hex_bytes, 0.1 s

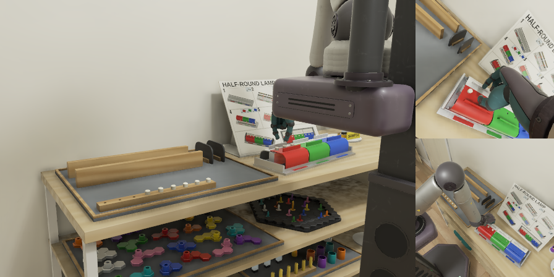R 246 266 1224, -1 100 0, -63 0 77, 10, tips 15 29 124, 15 65 125, 6 44 74, -10 40 66, -21 39 59. Base. Camera 369, 0 22 98, 100 -1 0

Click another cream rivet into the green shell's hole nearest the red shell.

92F7F98057FF80480DE48800800800800800800800800800800800800800800800800800800
